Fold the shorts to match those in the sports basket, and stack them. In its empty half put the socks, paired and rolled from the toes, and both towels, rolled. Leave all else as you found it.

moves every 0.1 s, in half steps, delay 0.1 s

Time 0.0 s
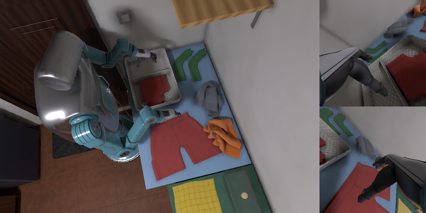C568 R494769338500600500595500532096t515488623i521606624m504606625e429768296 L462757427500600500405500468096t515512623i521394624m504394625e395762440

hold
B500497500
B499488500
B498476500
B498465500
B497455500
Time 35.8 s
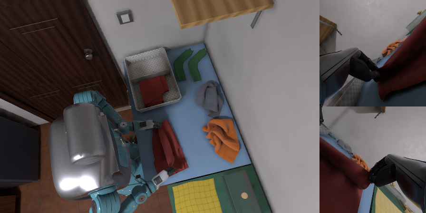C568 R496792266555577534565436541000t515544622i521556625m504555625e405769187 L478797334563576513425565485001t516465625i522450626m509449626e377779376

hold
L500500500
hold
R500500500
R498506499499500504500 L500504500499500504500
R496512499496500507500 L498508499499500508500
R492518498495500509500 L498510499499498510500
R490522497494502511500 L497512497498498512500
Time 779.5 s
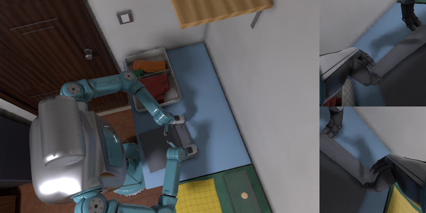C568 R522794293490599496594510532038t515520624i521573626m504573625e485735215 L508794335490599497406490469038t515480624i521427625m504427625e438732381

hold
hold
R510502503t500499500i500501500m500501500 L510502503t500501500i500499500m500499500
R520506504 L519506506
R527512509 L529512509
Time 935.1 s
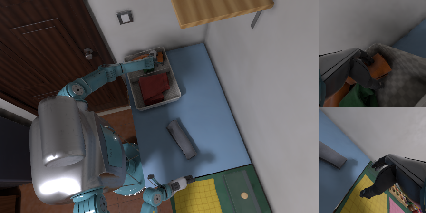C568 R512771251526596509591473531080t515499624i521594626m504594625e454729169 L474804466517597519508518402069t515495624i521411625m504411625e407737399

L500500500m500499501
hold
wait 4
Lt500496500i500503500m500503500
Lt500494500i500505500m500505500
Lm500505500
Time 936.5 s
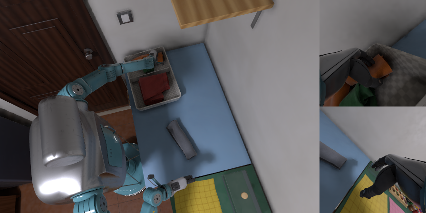C568 R512771251526596509591473531080t515499624i521594626m504594625e454729169 L474804466517597519508518402054t515487624i521419625m504417625e407737399

Li500505500m500505500
Lt500496500i500505500m500505500
Li500505500m500505500
Lt500496500i500505500m500505500
Lt500496500i500506500m500505500
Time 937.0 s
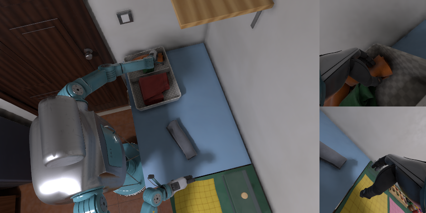C568 R512771251526596509591473531080t515499624i521594626m504594625e454729169 L474804466517597519508518402045t515482624i521424626m504421625e407737399

Li500506500m500505500
Lt500496500i500506500m500505500
Lt500496500i500507500m500505500
Lt500496500i500507499m500505500
Lt500496500i500507499m500505500
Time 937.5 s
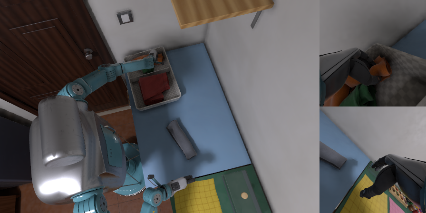C568 R512771251526596509591473531080t515499624i521594626m504594625e454729169 L474804466517597519508518402034t515478624i521431626m505426625e407737399

L499506497t500496500i500507499m500505500
Lt500495500m500505500
Lt500495500i500505500m500505500
Lt500494500i500506500m499505500
Lt500494500i500506500m499505500
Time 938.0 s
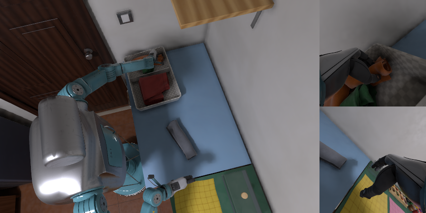C568 R512771251526596509591473531080t515499624i521594626m504594625e454729169 L474804466517597519508518402025t515474625i521437626m505431625e407737399

Lt500493499i500508499m499500500
Lt500495499i500505499m500501500
Lt501485496i499511496m500505498
Lt502476492i498517493m500509497
Lt502472489i498520492m500510497
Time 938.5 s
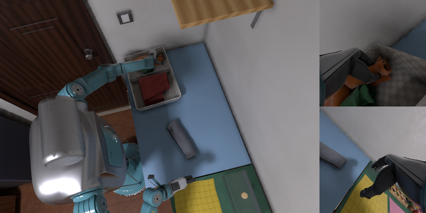C568 R512771251526596509591473531080t515499624i521594626m504594625e454729169 L474803466518597519508518402019t516470625i522441626m504433625e407737399

Li499518493
hold
L499506497
Lt502477491m500507498
Li498518493
L499506496
Lt501476490i498519492
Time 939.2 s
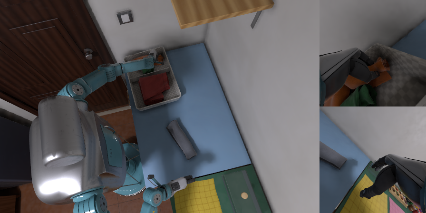C568 R512771251526596509591473531080t515499624i521594626m504594625e454729169 L474803466518597519508518402009t516465624i521443626m504438624e407737399

Lm501507497
L501508498
L499508496
Lm500506498
hold
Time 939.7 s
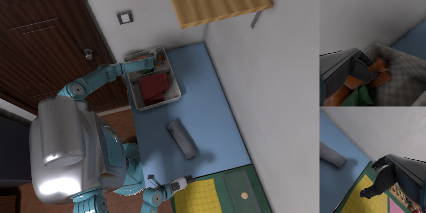C568 R512771251526596509591473531080t515499624i521594626m504594625e454729169 L474803466518597519508518402009t514465624i518443625m504439624e407737399

hold
hold
L499508496
hold
hold
L499506496
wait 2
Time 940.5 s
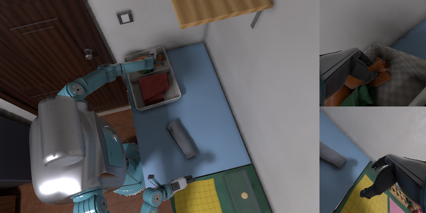C568 R512771251526596509591473531080t515499624i521594626m504594625e454729169 L474803465518597519508518402009t514465624i518443625m504439624e406737399

L501508496
hold
hold
hold
L499508496
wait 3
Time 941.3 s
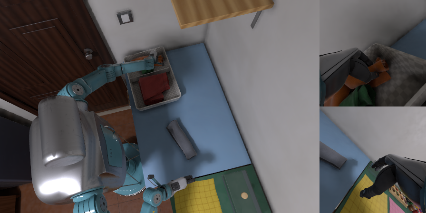C568 R512771251526596509591473531080t515499624i521594626m504594625e454729169 L474803465518597519508518402009t514465624i518443625m504439624e406737399

L500500500498498499500
L499492504
L499482508
L499472510498498499500
L497466510496496501500
L495464509495496503500
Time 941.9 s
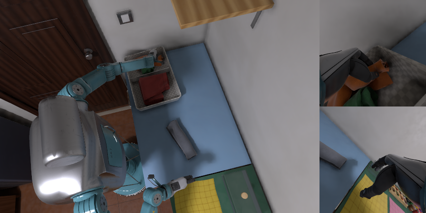C568 R512771251526596509591473531080t515499624i521594626m504594625e454729169 L474799466518597518510517402008t514465624i518443625m504440624e405735401

L495464509495496503500
L496464507495496503500
L493464508497496503500
L494464506497496503500
L492466504495496503500t504475490
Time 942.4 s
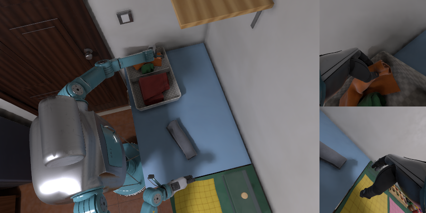C568 R512771251526596509591473531080t515499624i521594626m504594625e454729169 L473790468515598515513513402008t514465624i518443625m504440624e404732403

L492464504495496503500
L492464506495496503500
L493466502497496503500i502519492
L489468501497496503500
L487468500497496503500m500506498
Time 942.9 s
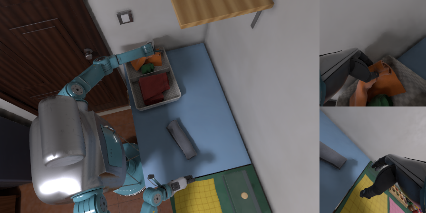C568 R512771251526596509591473531080t515499624i521594626m504594625e454729169 L470781469512598512516510402008t515465624i520443626m504440624e403729406

L485468500497496503500
L486466498497498503500i493517493
L484468497497498503500e483480513
L482470498497498503500i495518492
L480468498497496503500t503474490i500519492
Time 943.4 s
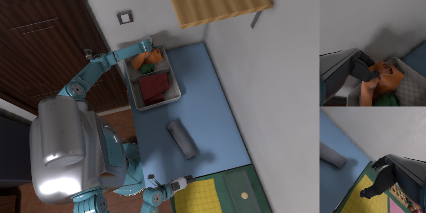C568 R512771251526596509591473531080t515499624i521594626m504594625e454729169 L467773468510599510519508402007t515465624i520444626m504441624e399725409

L482468496497496503500
L485468495497498503500m501506498
L484468497497498503500t501473489i492516493
L487468496495498503500
L487466496495498503500i493517493
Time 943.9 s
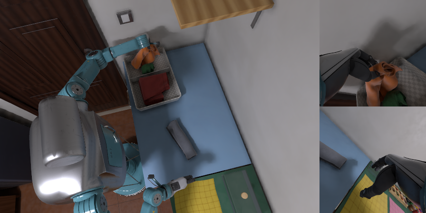C568 R512771251526596509591473531080t515499624i521594626m504594625e454729169 L462765467507599507522506403007t517465625i527446625m505441624e396721411

L489466494497500503500t503473489i496519492
L491466495496500505500
L492466493m500507497
L492466491497500503500
L492466491495500503500i496519491
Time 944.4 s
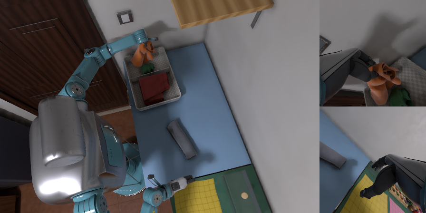C568 R512771251526596509591473531080t515499624i521594626m504594625e454729169 L459755466504600504523503403006t514465624i523446626m504441624e394717413

L495466490494500504500
L495466488
L497468489497500503500i493517492
L497472491497500503500
L498480493497502503500
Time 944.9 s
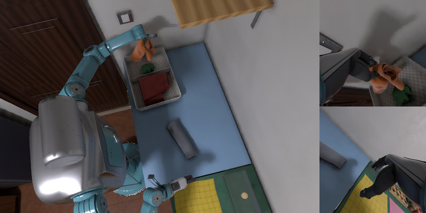C568 R512771251526596509591473531080t515499624i521594626m504594625e454729169 L457746463501600501523500403006t516465625i528447625m505441624e395714414

L499490496i492516493
hold
hold
Lt502472488
hold
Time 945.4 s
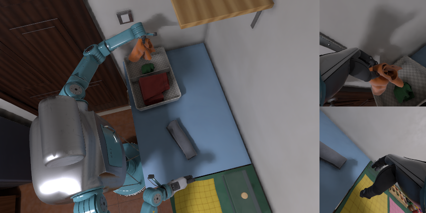C568 R512771251526596509591473531080t515499624i521594626m504594625e454729169 L457744462500600500522500402006t516465625i529448625m505441624e395714414

hold
hold
hold
hold
hold
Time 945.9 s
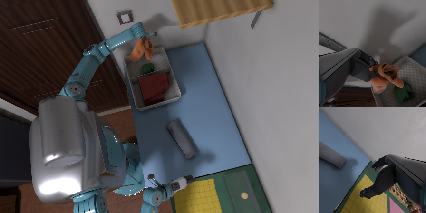C568 R512771251526596509591473531080t515499624i521594626m504594625e454729169 L457744462500600500522500402006t516465625i529448625m505441624e395714414

hold
hold
hold
hold
hold
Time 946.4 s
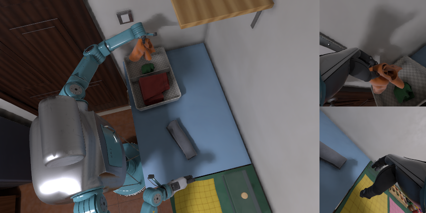C568 R512771251526596509591473531080t515499624i521594626m504594625e454729169 L457744462500600500522500402006t516465625i529448625m505441624e395714414

hold
hold
hold
hold
hold
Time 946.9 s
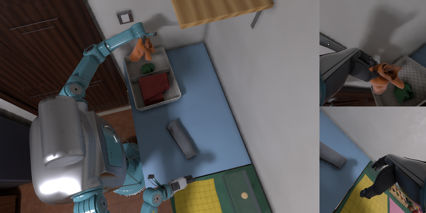C568 R512771251526596509591473531080t515499624i521594626m504594625e454729169 L457744462500600500522500402006t516465625i529448625m505441624e395714414

Lm500507497
hold
hold
hold
Li491516493
L502496494
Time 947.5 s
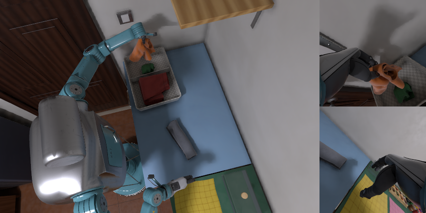C568 R512771251526596509591473531080t515499624i521594626m504594625e454729169 L457744462500600500522500402006t516465625i528448625m504441624e395714414

L504490480500504500500
L510484463500510500500m500507497
L513476445500514500500t502471488
L516472432500516500500
L518472426500518500500e499496502
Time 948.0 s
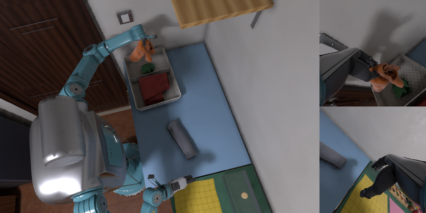C568 R512771251526596509591473531080t515499624i521594626m504594625e454729169 L459741455500600500516500401006t516466625i528448626m504442624e394714414

L518478426499518502500e504500499
L518482426499518502500e506496500
L518488424497518501500e506492502
L516492425498520499500e501486504
L516496423497524501500e503482505
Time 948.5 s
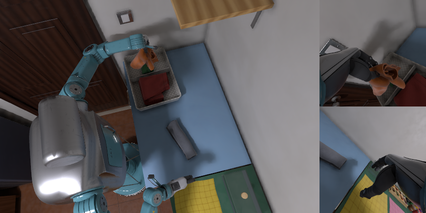C568 R512771251525596509591473531080t515499624i521594626m504594625e454729169 L464736433500600500499500400006t516466625i528448626m504442624e395712414

L514498423497524501500e507480504
L514498423496524501500e511482504
L514496423496524501500e514484502
L516496423496524501500e521482500
L514496423497522501500e525482500
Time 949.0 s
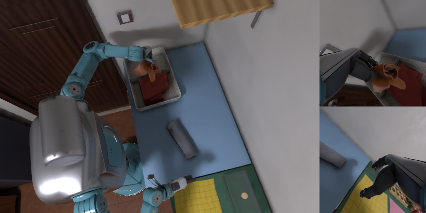C568 R512771251525596509591473531080t515499624i521594626m504594625e454729169 L468735415499600499479499402006t517466625i528448626m504442624e398709415

L515498421497522501500e530486497
L515498421496524501500e533490494
L515500421496524501500e536488493
L512500422497524501500e538488491
L512498422497524501500e541488490
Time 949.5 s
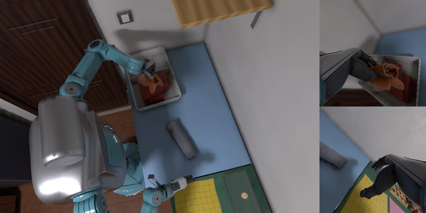C568 R512771251526596509591473531080t515499624i521594626m504594625e454729169 L472735392498600497458496409005t517466625i528448626m504443624e408704414

L512498422497524501500e544490487
L512500422496524501500e545488483
L512500422495524503500e545480483
L510502421497524503500e548472482
L510504421497524503500e548468480
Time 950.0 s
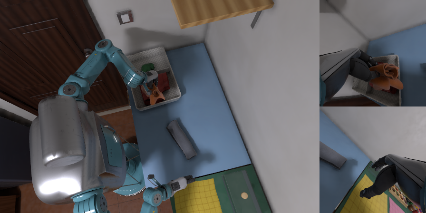C568 R512771251526596509591473531080t515499624i521594626m504594625e454729169 L475735373496600495441494419005t517466625i528448626m504443624e418702411

L511504420497524503500e550466476
L509504421497524503500e548464474
L509506421497524501500e547462471
L509508421497524503500e546458468
L509506421497526503500e546458462
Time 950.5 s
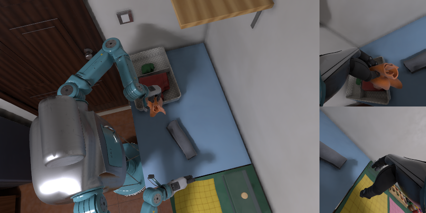C568 R512771251526596509591473531080t515499624i521594626m504594625e454729169 L478736350492600495424491435005t517466625i528448626m504443624e434690402

L506506422497524503500e544470460
L506508422497524503500e543486459
L507510420495524503500
L507510427496524501500
L504508442497518501500
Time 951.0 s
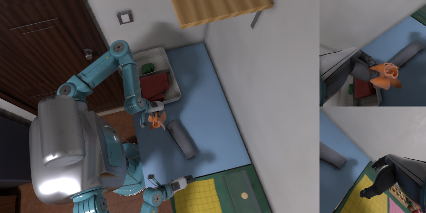C568 R512771251526596509591473531080t515499624i521594626m504594625e454728169 L480738331489599494413487452005t517466625i528448626m504443624e443686392

L502504461497512501500
L502502482
hold
L500500500
hold
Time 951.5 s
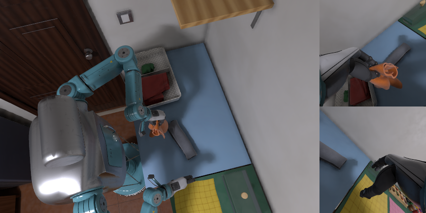C568 R512771251526596509591473531080t515499624i521594626m504594625e454729169 L480739322487599494409486460005t517466625i528448626m504443624e448688387

hold
hold
hold
hold
hold
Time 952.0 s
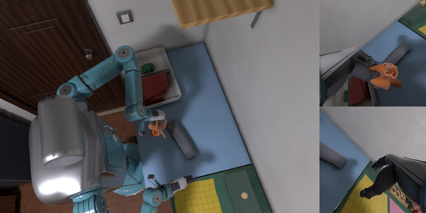C568 R512771251526596509591473531080t515499624i521594626m504594625e454729169 L480740322487599494409486460005t517466625i528448626m504443624e448688387

hold
hold
hold
hold
hold
